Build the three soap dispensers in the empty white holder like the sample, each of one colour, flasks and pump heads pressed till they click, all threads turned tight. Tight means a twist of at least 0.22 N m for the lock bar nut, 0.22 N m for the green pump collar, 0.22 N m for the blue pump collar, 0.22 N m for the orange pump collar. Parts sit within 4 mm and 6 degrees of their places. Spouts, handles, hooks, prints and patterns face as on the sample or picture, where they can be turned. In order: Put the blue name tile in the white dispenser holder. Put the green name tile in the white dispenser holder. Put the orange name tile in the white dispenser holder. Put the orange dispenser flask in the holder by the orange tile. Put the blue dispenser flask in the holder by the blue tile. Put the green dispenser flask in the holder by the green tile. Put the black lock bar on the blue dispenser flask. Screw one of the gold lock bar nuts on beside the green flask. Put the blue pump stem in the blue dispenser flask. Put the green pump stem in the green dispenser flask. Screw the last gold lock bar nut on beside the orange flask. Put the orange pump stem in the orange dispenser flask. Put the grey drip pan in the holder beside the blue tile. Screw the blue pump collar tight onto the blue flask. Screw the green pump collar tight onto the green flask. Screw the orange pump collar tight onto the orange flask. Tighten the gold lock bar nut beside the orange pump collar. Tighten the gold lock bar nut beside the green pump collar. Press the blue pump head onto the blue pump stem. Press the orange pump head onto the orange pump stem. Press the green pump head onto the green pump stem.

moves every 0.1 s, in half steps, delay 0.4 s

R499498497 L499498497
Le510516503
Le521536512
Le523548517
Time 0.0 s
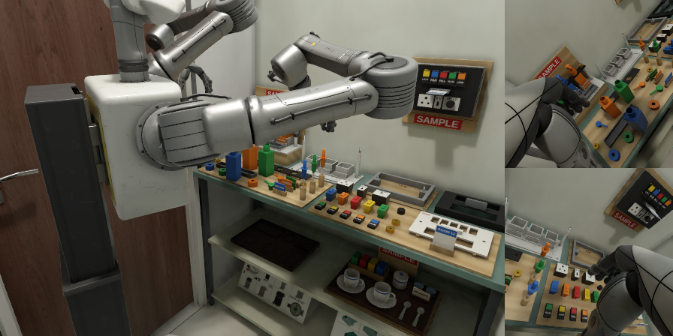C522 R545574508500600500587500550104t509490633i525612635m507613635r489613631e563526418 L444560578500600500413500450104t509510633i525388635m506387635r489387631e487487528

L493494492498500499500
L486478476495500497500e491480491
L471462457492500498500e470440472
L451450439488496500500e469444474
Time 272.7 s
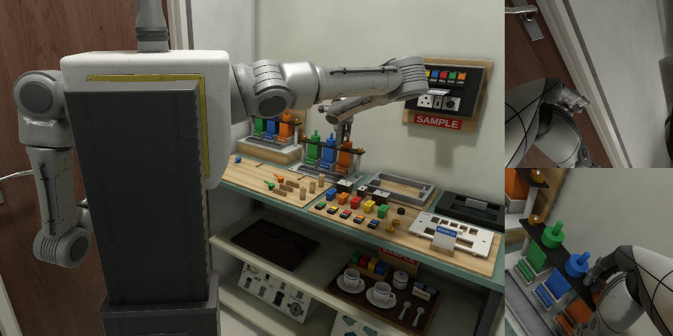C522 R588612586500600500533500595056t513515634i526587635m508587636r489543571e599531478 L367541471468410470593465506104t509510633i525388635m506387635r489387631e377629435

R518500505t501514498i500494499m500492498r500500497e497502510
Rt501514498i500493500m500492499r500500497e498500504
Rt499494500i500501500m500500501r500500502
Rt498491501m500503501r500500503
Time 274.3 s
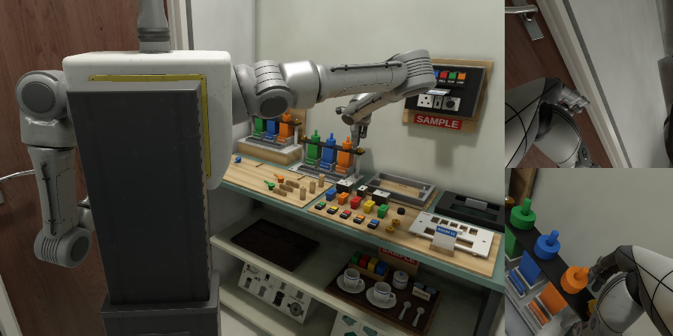C522 R604612580500600500533500594058t513515634i525591635m507587635r489544572e600527474 L367540471468410470594465506104t509510633i525388635m506387635r489387631e377629434

R450500500i501503500
R453500515i500504500
R459502530
R471502541
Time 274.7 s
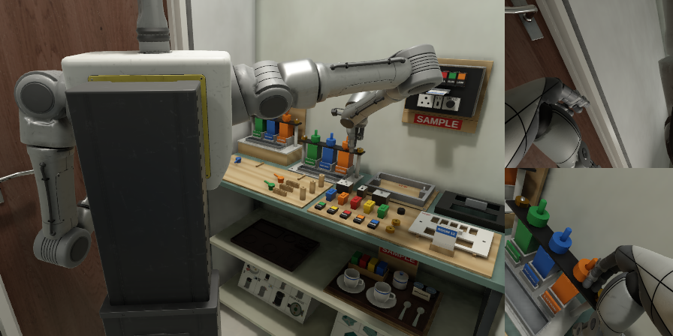C522 R597612575500600501533499594054t513515634i525583635m507587635r489544572e601524470 L367541471468410470594465506104t509510633i525388635m506387635r489387631e377629435

R489502544m501507501
R506502542m501508501
R519500536m501509502
R528498527
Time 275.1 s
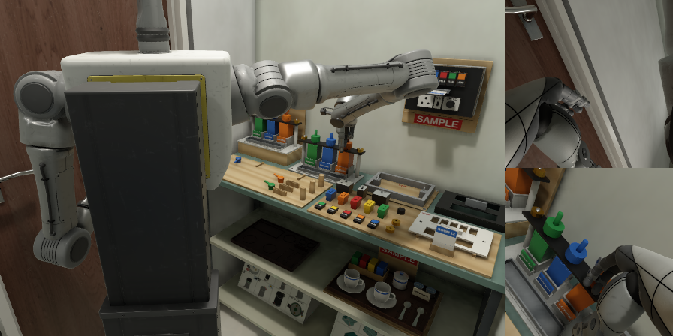C522 R588611579500600501533499594053t513515634i526586635m506581634r489544572e600528473 L367541470468410470594465506104t509510633i525388635m506387635r489387631e377629435

R537498516m500503501e497500519
R544498504501500498500m499501500
R547494489m499497499
R543496476
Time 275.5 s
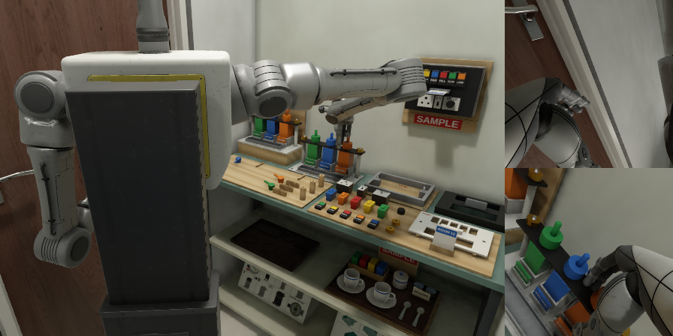C522 R590612588500600500533500595057t513515634i526587635m508589636r489543571e598532480 L367541471468410470594465506104t509510633i525388635m506387635r489387631e377629435

R534496466m500497499
R522498460m500498500
R505498457i500497500
R492498457
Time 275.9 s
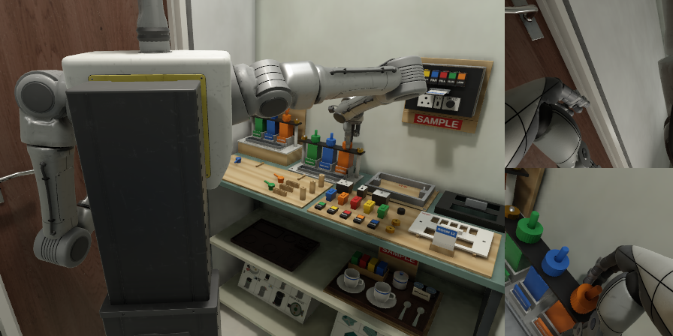C522 R600612588500600500533500595057t513515634i526587635m507589636r489544572e598531480 L367541471468410470594465506104t509510633i525388635m506387635r489387631e377629434

R480498462i500495500
R468498467i500496500
R460498478
R450498491m499496499
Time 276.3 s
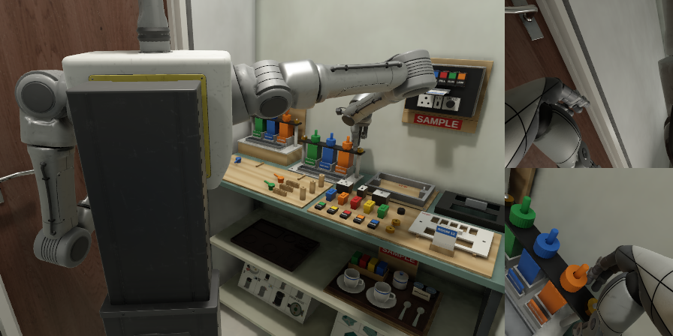C522 R604612579501600501533499594057t513515634i525589635m507587635r489544572e600526473 L367540471468410470594465506104t509510633i525388635m506387635r489387631e377629434

R449496506i501501500
R453498520
R458500531i500502500m501502500
R472502539m501504501
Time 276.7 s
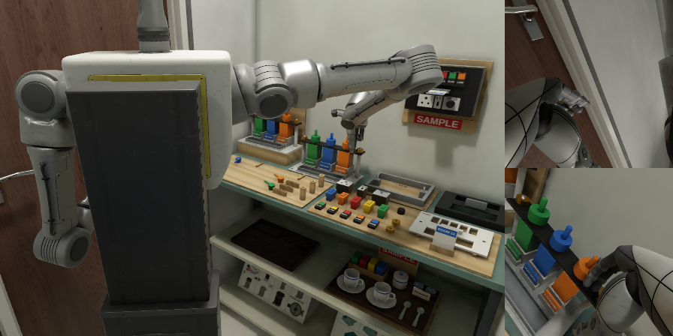C522 R597612574501600501533499594055t513515634i525585635m507587636r489544572e601524470 L367541471468410470594465506104t509510633i525388635m506387635r489387631e377629434

R489502544m501507502
R506502542m501508502
R519500536m501507502
R528496527m500505501
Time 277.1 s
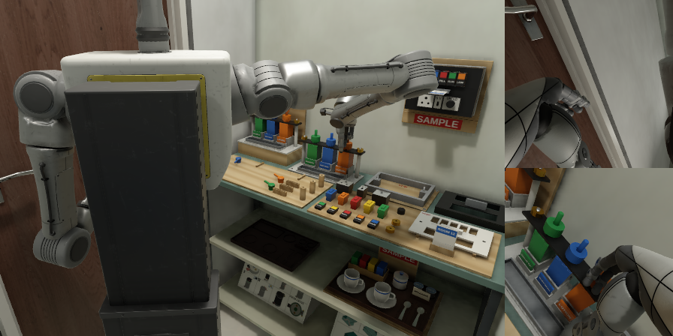C522 R588612580501600501533499594053t513515634i526587635m506581634r489544572e600529475 L367541470468410470593465506104t509510633i525388635m506387635r489387631e377629435

R532498517500494500500t500503500i500497500m499497500
R531500510500480500500t500505500i500498500m499496499r500500499
R528498504500470500500t501510499i500496500m499493498r500500497
R527496501500468500500t501515498i500493499m500492498
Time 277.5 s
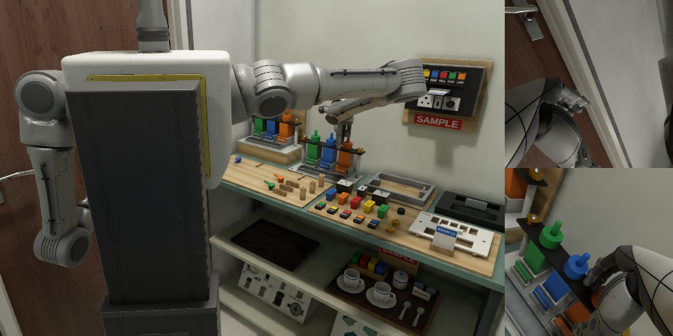C522 R590612588501600500533499595056t513515634i525587635m508589636r490543571e598533480 L367541471468410470594465506104t509510633i525388635m506387635r489387631e377629435

R521496500500476500500t499500500i500499500m500499500r500500501
R509496500501488498500t499494501m500501501
Rt498490501
Rt499495500
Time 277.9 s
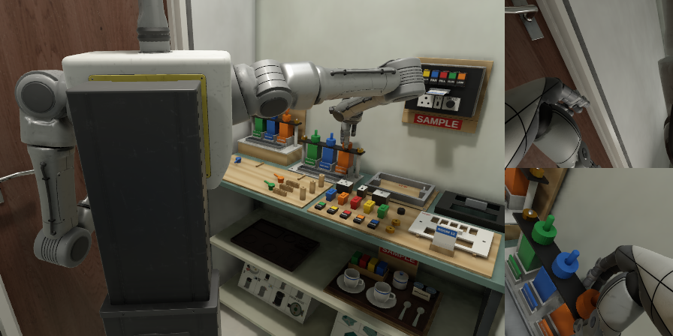C522 R597613590500600500517500599046t514522634i525584635m507584635r490543570e598532481 L367540471468410470594465506104t509510633i525388635m506387635r489387631e377629434

hold
Rt501505500i500497500m500496500
R496496498501502503500i500495500m500495500
Rt501505500m500495500
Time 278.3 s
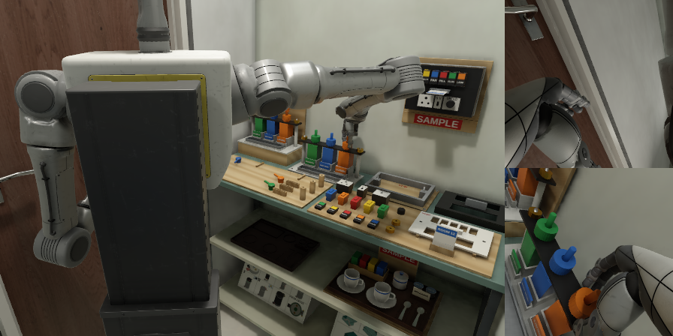C522 R599613591501600500509500600049t513518634i525583635m507584635r489543571e598531482 L367541471468410470594465506104t509510633i525388635m506387635r489387631e377629434

R497496496500498500500t501504500i500495500m500495500e498494504
R497498496500498500500t501504500i500495500m500495500
Ri500495500m500495500
R496498498500504500500t500499500i500498500m500494500
R498496499500506500500t500507498i500496499m500496498
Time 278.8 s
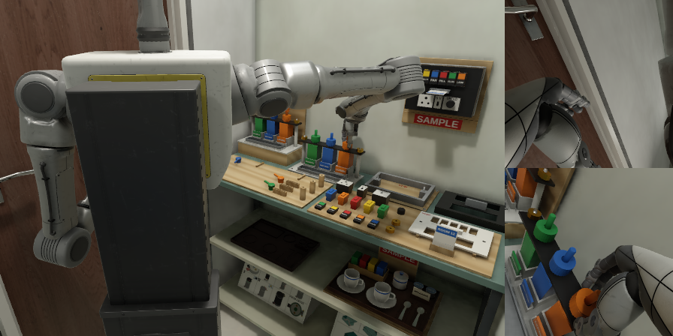C522 R599613591500600500510500600040t514522634i525579635m507579636r489543571e598531482 L367541471468410470594465506104t509510633i525388635m506387635r489387631e377629434

R497498496500512500500t502523494i499490497m500490496r500500497
R497498496500524500500t504537487i498483495m499484493
R497496496501532498500t504538486i498482495m499482493r500500497
R497496496500536500500t504538485i497481494m499481492r500500497
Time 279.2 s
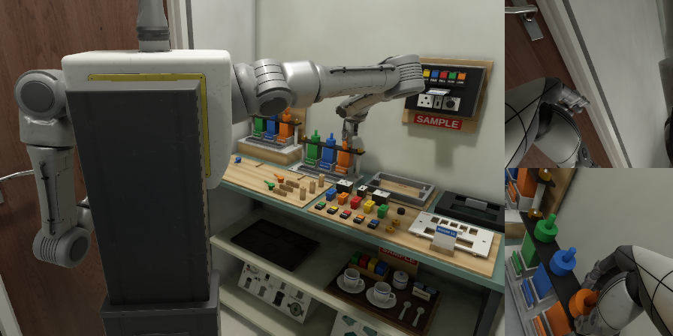C522 R599612591500600500511500599035t514524634i526575636m507574636r489543571e597530482 L367541471468410470594465506104t509510633i525388635m506387635r489387631e377628434

R496496498500528500500t504537486i497480494r500500497
R496496498500514500500t504537486r500500497
Rt504537486r500500497
Rt504537485r500501497
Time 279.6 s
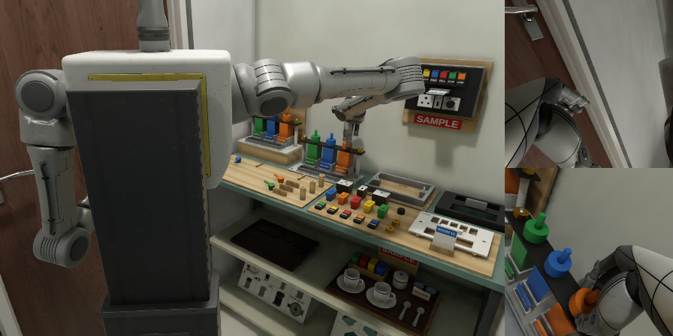C522 R599613590500600500529500596031t515527634i526575635m507574635r490543568e598533482 L367541471468410470594465506104t509510633i525388635m506387635r489387631e377628434

Rt504537485r500501497
R499496497501514498500t504537485
R499496497501536498500t504537486r500501498
R496496498500540500500t504537486
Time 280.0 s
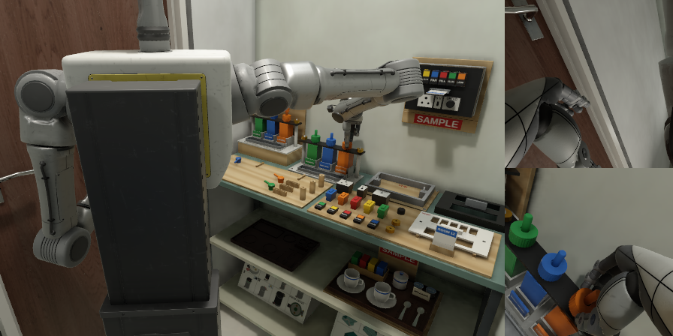C522 R599613590499600500537500593031t515527634i526574635m507574635r490544565e598533482 L367541471468410470594465506104t509510633i525388635m506387635r489387631e377628434

Rt504537486r499501499
Rt504537486r499502499
Rt504537485
R497496496501504498500t504537485
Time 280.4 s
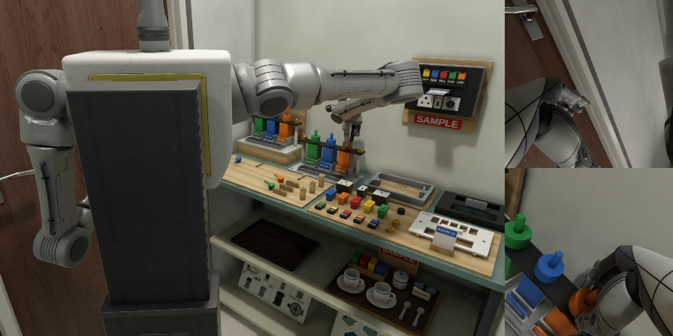C522 R599613590500600501548500588031t515527634i526574635m507574635r489545562e597534483 L367541471468410470594465506104t509510633i525388635m506387635r489387631e377628434

Rt504537486
Rt504537486
Rt504537486
R496496498500514500500t506549476i496474490m499474488
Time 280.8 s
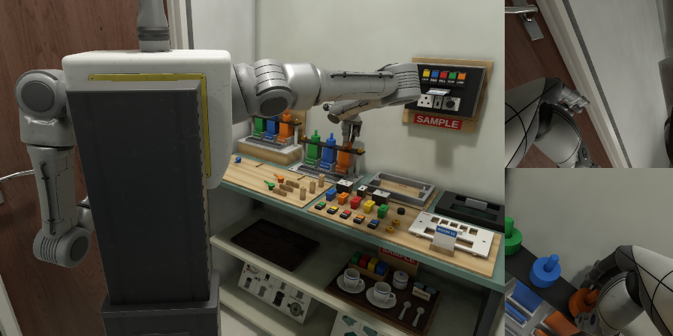C522 R599613590499600501555500584031t515527634i526574635m507574635r489547560e597535483 L367541471468410470594465506104t509510633i525388635m506387635r489387631e377628434

R496496498500534500500t507551473i496472489m498473487
R496496498500538500500t503529491i497486496m498485495
R496496498500524500500t500499500i498501500m499500500e493506521
R496496500i498501500
Rt500499500i498501500m501503500
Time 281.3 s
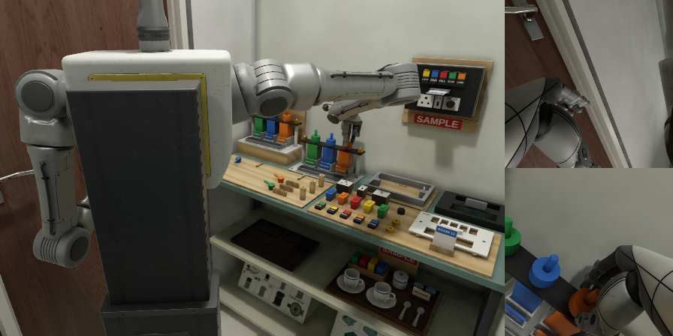C522 R599613590500600501557500582030t515527634i527574635m508574635r488547560e597536484 L367541471468410470594465506104t509510633i525388635m506387635r489387631e377628434

Rt500499500i499500500m500502500
Ri499500500m500502500
Rt499496500i500504500m501505500
Rt499494500i499507500m501507500r500498505
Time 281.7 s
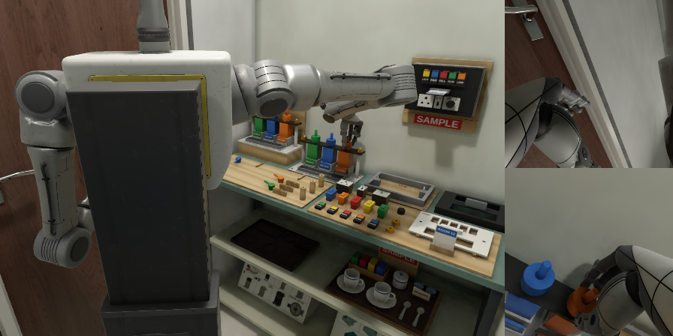C522 R599612590499600501570500571033t514526634i527576635m507574635r489547560e596537486 L367541471468410470594465506104t509510633i525388635m506387635r489387631e377629435

Rt499496500i499506500r501497507
Ri499501500m500502500r500499507
Rt500501500i500498500m500499500r500499506
Rr500499505
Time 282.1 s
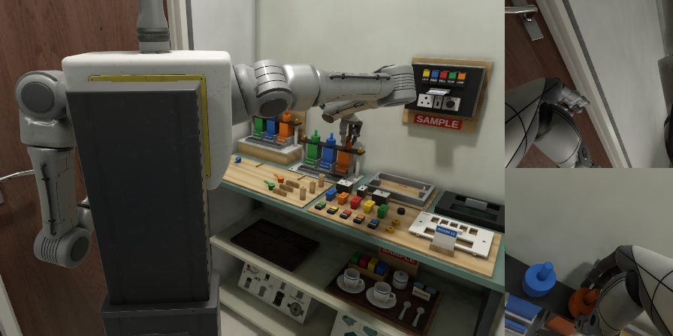C522 R598612591500600501571500571037t514524634i527578635m507578635r489547560e596537487 L367541471468410470594465506104t509510633i525388635m506387635r489387631e377629435

R497496496
R497492496
R499484497500492500500t500503500i500497500m500497500
R499474497500476500500t501506500i500493500m500493500
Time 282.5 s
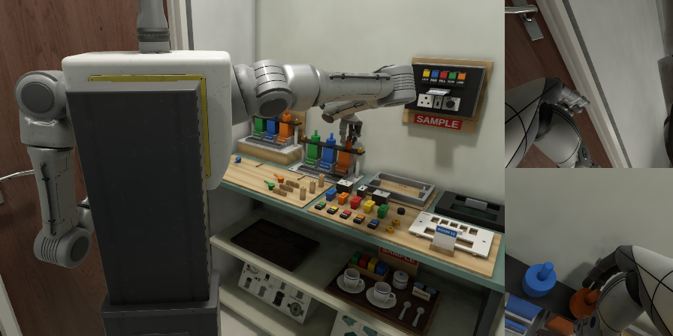C522 R598613591500600501571500570045t514520634i526581635m507582635r489544569e596537487 L367541471468410470594465506104t509510633i525388635m506387635r489387631e377629435

R499476497500466500500t501509500i500490500m500490500
R497486496500464500500t502510500i500495500m500490500
R498494499500464500500t501503500i500495500m500495500
R498498499500464500500t500503500i500496500m500497500
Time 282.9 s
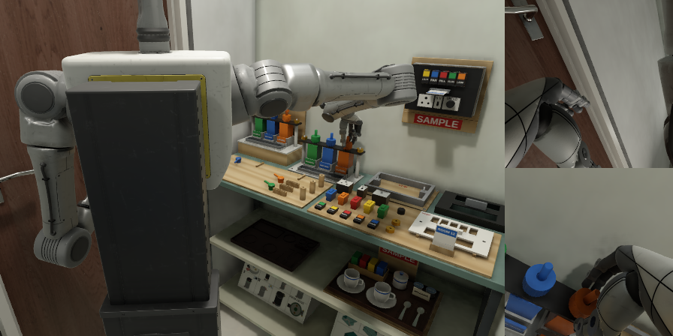C522 R598611590500600500569500572043t514521634i526580635m507581635r489544571e596536486 L367541471468410470594465506104t509510633i525388635m506387635r489387631e377629435

R499502497502472501500t500503499i499497499m499498499
R499508497502486501500t501516496i499492498m499492497r500500498
R497514496t501511497i499495498m499495498r500500497
R496520495t500507498i499496499r500500497
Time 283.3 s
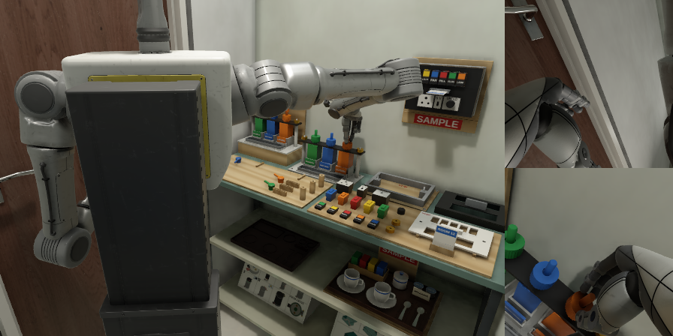C522 R598608590500600500548500588024t515531634i526572635m507570635r489544571e597532483 L367541471468410470594465506104t509510633i525388635m506387635r489387631e377629435

R496528498t500502499i499497499m500502501r500501497
R498534499t499501500r500501499
R498536499t500502500
R497536496t500504499i500496499
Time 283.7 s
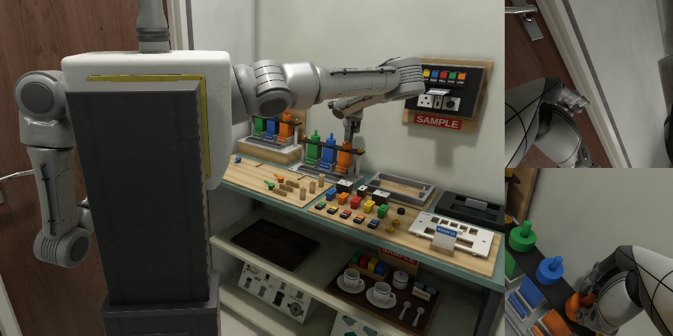C522 R599609590500600501536499593016t516535633i526570635m506564633r489544570e598532481 L367541470468410470593465506104t509510633i525388635m506387635r489387631e377629435

R496532498t500506499m500501501
R496526500t500507499r500500499
R495518502t500508498i499494499
R494510503t500509498m501500500
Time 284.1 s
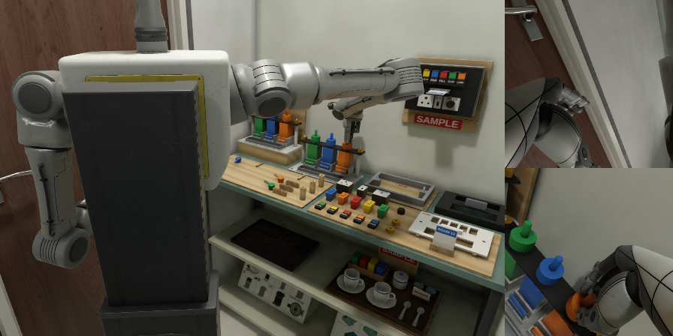C522 R599609591500600502536498593017t516534633i525570635m506564633r489545567e598533482 L367541470468410469593465506104t509510633i525388635m506387635r489387631e377629435

R494508503t500510497i499494499
Rt501512497i499494499m500499500r500500499
R493508501t501514497i499494499
Rt501515496i499493499m499498500r500500498
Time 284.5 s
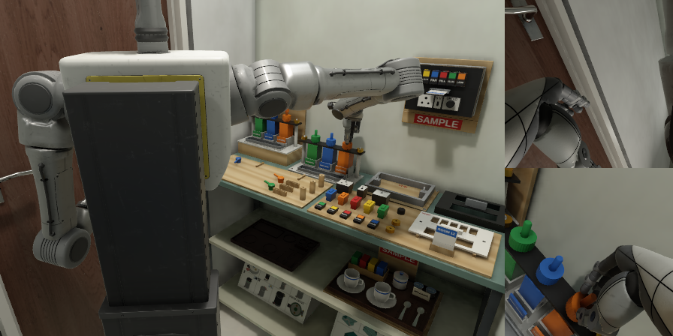C522 R599609591500600501536499593017t516534633i525570634m506563633r489545567e598533482 L367541470468410470593465506104t509510633i525388635m506387635r489387631e377629435

Rt501516495i499493498m500498499
R494504499t501514496i500494498m500500499
R497496494t500505498i500500499m500507501r500500503
R497482494t499495500i500505500m500513503r500499506
R497468496t498491501i500507501m501514503r500499506
R498456495t499493502i500503501m501506502r500499504
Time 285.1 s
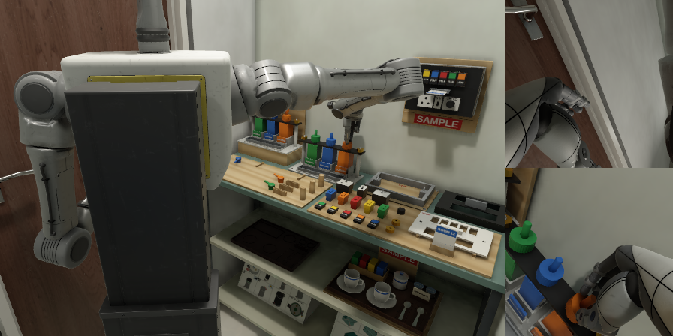C522 R599609591500600501536500593016t516533634i525568635m506561633r489545565e597532482 L367540470468410470594465506104t509510633i525388635m506387635r489387631e377629435

R502454492500502500500t499497501i501501501
R510466485500504500500i500499500m500499500
R525486475500508500500
R540514465500512500500
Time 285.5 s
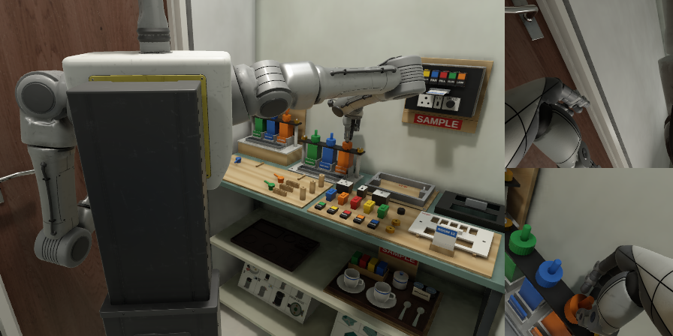C522 R598605591499600500536500593030t515528634i525575635m507574635r489543570e598529481 L367541471468410470594465506104t509510633i525388635m506387635r489387631e377629435

R545542459500514500500
R535552465500514500500e503508490
R518548480500510500500
R504540493499506497500
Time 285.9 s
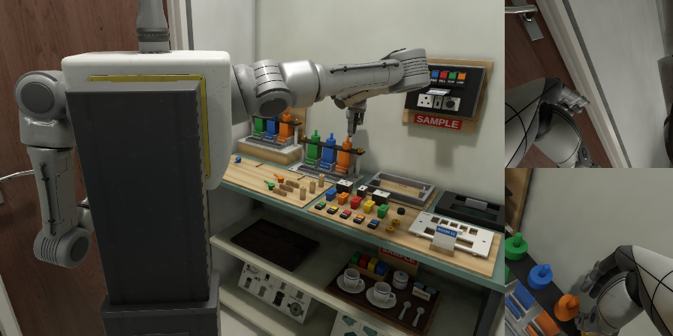C522 R601600588499600501539500592030t515527634i525574636m507574635r489543571e599526478 L367541471468410470594465506104t509510633i525388635m506387635r489387631e377629435

R497532496
R496518498500502500500
hold
hold
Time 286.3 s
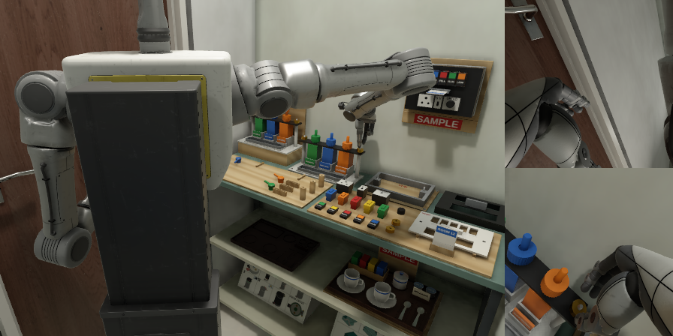C522 R609610582499600501547500588030t515527634i525574636m507574635r489543571e600527475 L367540471468410470594465506104t509510633i525388635m506387635r489387631e377629435

hold
hold
R500498500
R500498500501498498500t500503500i500497500m500498500
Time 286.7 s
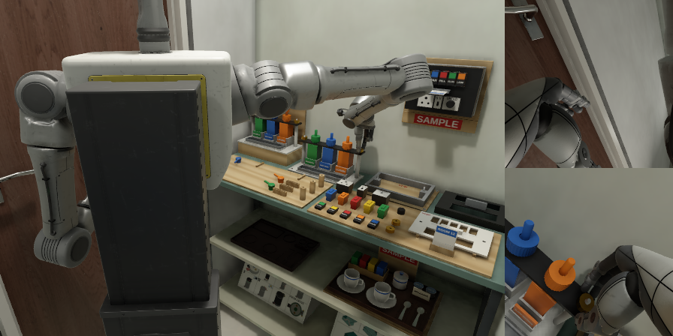C522 R609615581499600500549500587031t515527634i525574636m507574635r489543571e599530476 L367541471468410470594465506104t509510633i525388635m506387635r489387631e377629435

Rt501506500i500494500m500495500
R499498497
R499498497500498500500t501505500i500495500m500495500
Rt501509498i500496499m500497499
R499498497500502500500t502525491i498488496m499490495r500501497
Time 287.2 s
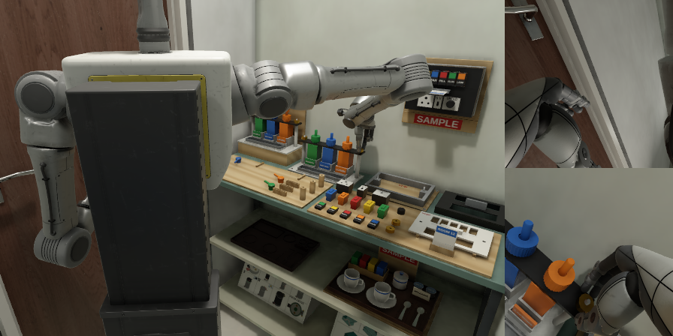C522 R609615582500600500548500587030t515528634i525574636m507574635r489543571e599530476 L367541471468410470594465506104t509510633i525388635m506387635r489387631e377629435

R499498497500510500500t504535484i497483493m499484492r500500497
R498498499500534500500t503530488i498485495m499487494r500500497
R498498499500560500500t503529489i498484495m500486495r500500497
R498496499500572500500t503531487i498483494m499485494r500500497
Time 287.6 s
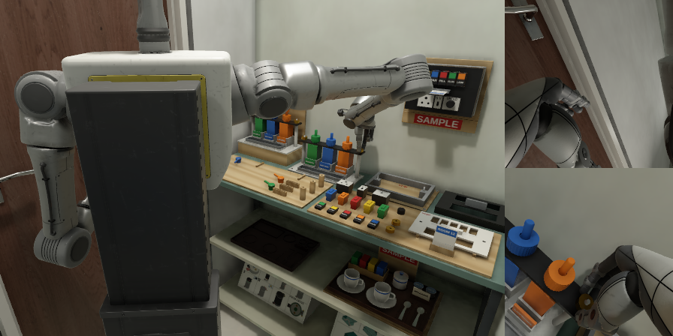C522 R610615582500600500547500588021t515532635i526569636m507570636r489543571e599530476 L367541471468410470594465506104t509510633i525388635m506387635r489387631e377629435

R498496499501574498500t503530488i497484494m499486494r500500497
R498498499499574497500t502526490i497487495m499489495r500501497
R498496499498570499500t501518494i498491497m500493497r500500498e475532557
R498496499498546499500t500506498i499497499m501498499r500500501
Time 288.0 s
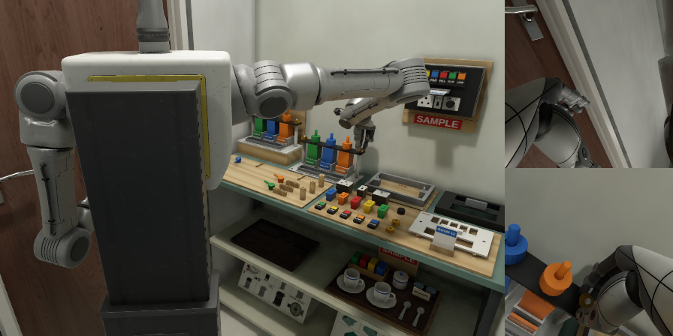C522 R609615582500600500567500574018t516534634i526567635m507568634r489543568e599533478 L367541471468410470594465506104t509510633i525388635m506387635r489387631e377629435

R498494499t500499500i501500500m501500500
R499494497500498500500i500501500m500501500
R499496497500484500500i500501500
R497496496500450500500t500501500i500502500m500501500
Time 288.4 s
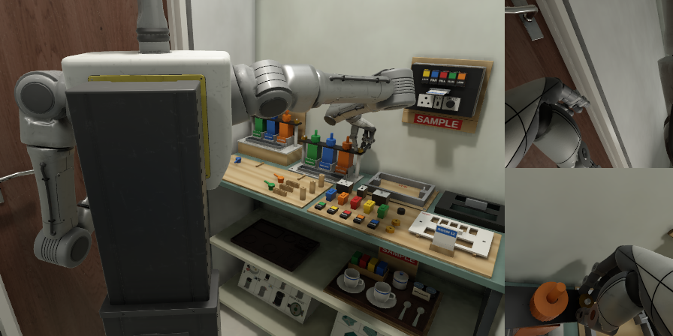C522 R609615582500600501596500529017t516534634i526567635m506568634r489544564e595540487 L367541471468410470593465506104t509510633i525388635m506387635r489387631e377629435

R497496496500416500500t500499499i500503500m500503500
R498496495500400500500t499496499i500506500m500506500r500500502
R498496495502404501500t500501500i499498500m501500501r500500506
R497498496502434501500t500499500i499496500m501497500
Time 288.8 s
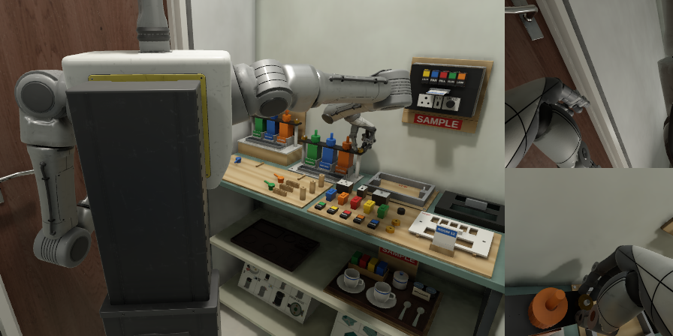C522 R610615582500600500596500527022t515531634i527568635m506569635r489544566e595540488 L367540471468410470594465506104t509510633i525388635m506387635r489387631e377629434

R498498499502468501500t500499500i499495500m500496500
R497498501502488501500t500501500i499499500m500499500r500500501
Rt502520495i498491497m499492497r500500498
R497496496502502501500t505540484i497481493m499482492r500500497e498494504
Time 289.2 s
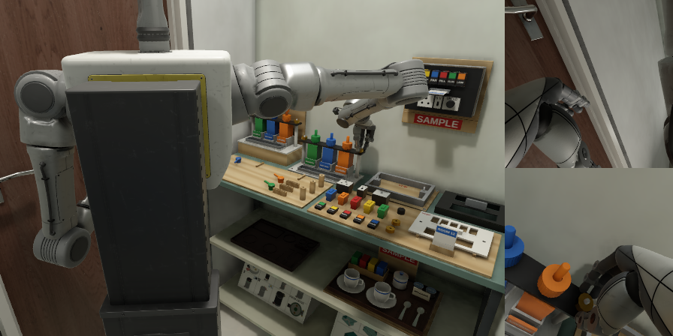C522 R610615581500600499560500580028t515529634i527572635m506574635r489544568e599533477 L367540470468410470594465506104t509510633i525388635m506387635r489387631e377629434

R497496496502510501500t506546477i496477490m499479489r500500497
R498496499500536500500t506544477i496477490m499479489r500500497
R498496499500560500500t506545475i496476489m499478488r500500497
R498496499501570498500t505541478i497477490m499480490r500500497
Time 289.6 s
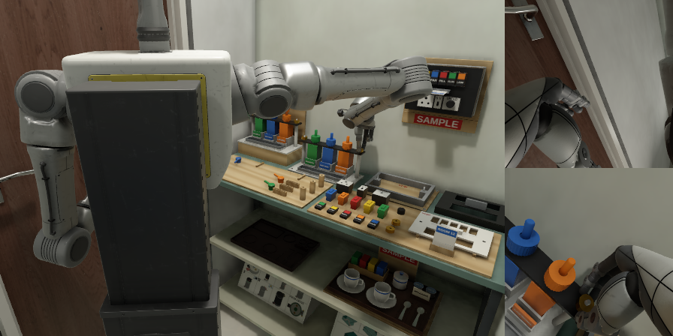C522 R610615582500600500547500588021t515531634i526568635m507569635r489544571e600531476 L367541471468410470594465506104t509510633i525388635m506387635r489387631e377629434

R500496500499574497500t504536483i498481493m500483492r500500497
R500496500498576499500t502531487i498484494m500486494r500501497
R499496497498572499500t501522492i499489496m500490496r500500498
R500494496498546499500t500508498i498498499m500496498r500500501
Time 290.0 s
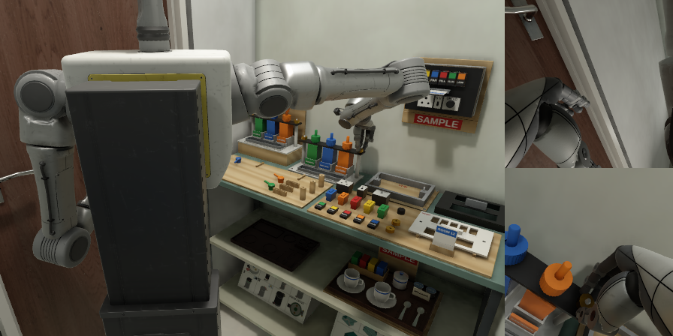C522 R609615582500600501572500569017t516534633i525567635m506568634r489544566e598535480 L367541471468410470594465506104t509510633i525388635m506387635r489387631e377628434

Rt500499500i499502500m500499499
R500494496500498500500i499502501e499494506
R498496495501484498500t500500499i499502500m500501500r500500501
R497496496500450500500
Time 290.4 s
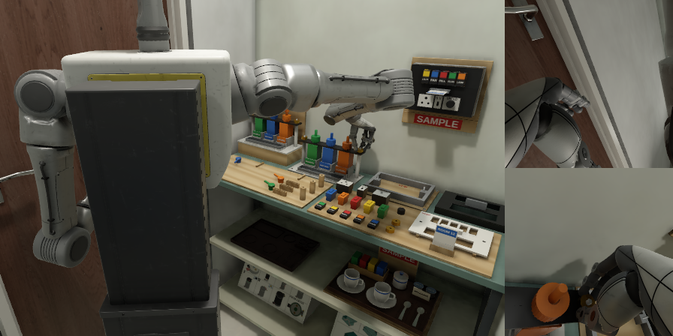C522 R609615582500600500596500529017t516534633i527565635m506569635r489544563e595541488 L367541471468410470593465506104t509510633i525388635m506387635r489387631e377628434

R496498498500416500500t500499499i499503499m500504500
R497496496500398500500t499495500i500505500m500505501r500500502
R498496495502400501500t499497501i501500501m501500501r500499506
R497496496502434501500i501498501m501497501
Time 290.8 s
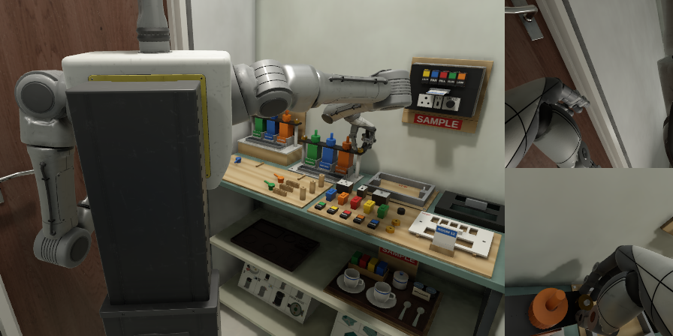C522 R610615582500600500597499526022t515531634i525569635m506569634r489544565e595540488 L367541471468410470594465506104t509510633i525388635m506387635r489387631e377629434

R496498500502468501500t500499501i501496500r500500504
R496500500502488501500t500501500
Rt502522494i498489497m500491496r500501499
R497496496502502501500t505542483i497480493m499482491r500500497
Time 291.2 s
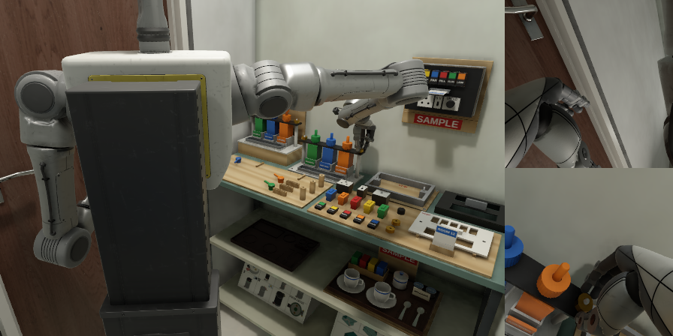C522 R610615581501600499560500580029t515528633i525573635m506573635r489544568e599533477 L367540470468410470594465506104t509510633i525388635m506387635r489387631e377629434

R497496496502510501500t507551471i496473488m499475486r500500497
R498496499500534500500t507548472r500500497e496510516
R498496499500558500500t507548472i495473487m501475487r500500497
R500494500500572500500t505544476i494475489m504479490r500500497
